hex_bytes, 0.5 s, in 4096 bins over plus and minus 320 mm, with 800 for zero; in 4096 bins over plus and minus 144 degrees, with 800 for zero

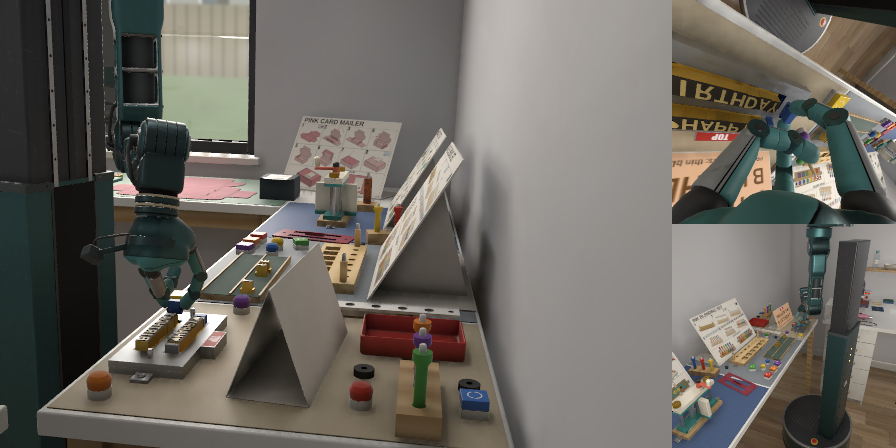R -234 324 949, 5 92 40, 12 -40 91, 26, tips 0 30 106, 15 8 153, -15 9 153. Base. Camera 372, 1 20 98, 100 -4 0

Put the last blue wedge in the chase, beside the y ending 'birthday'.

7FD7F780F800800800ED4800800800800800800800800800800800800
